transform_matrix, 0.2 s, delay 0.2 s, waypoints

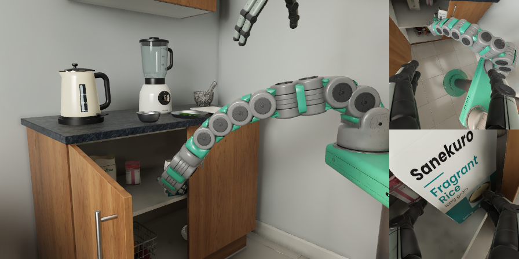R 733 -614 55, 10 -91 -39, -92 6 -38, 104, tips 0 -61 146, 12 61 146, -12 59 146. L 435 44 681, 0 -59 -80, -89 -36 27, 126, tips 0 75 145, 12 -74 147, -12 -74 147. Camera 587 780 578, 2 -98 -18, -100 -2 0
right matrix: -0.371 -0.923 0.105 0.733 -0.401 0.057 -0.914 -0.614 0.838 -0.381 -0.391 0.055; gripper: 0.104; thumb: 0.000 -0.061 0.146; index: 0.012 0.061 0.146; middle: -0.012 0.059 0.146
left matrix: 0.449 -0.894 -0.001 0.435 -0.719 -0.360 -0.595 0.044 0.531 0.267 -0.804 0.681; gripper: 0.126; thumb: 0.000 0.075 0.145; index: 0.012 -0.074 0.147; middle: -0.012 -0.074 0.147

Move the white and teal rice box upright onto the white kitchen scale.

right matrix: -0.371 -0.922 0.110 0.742 -0.402 0.052 -0.914 -0.639 0.837 -0.383 -0.390 0.055; gripper: 0.103; index: 0.012 0.060 0.146; middle: -0.012 0.060 0.146
left matrix: 0.448 -0.894 -0.001 0.435 -0.719 -0.360 -0.594 0.044 0.531 0.267 -0.804 0.681
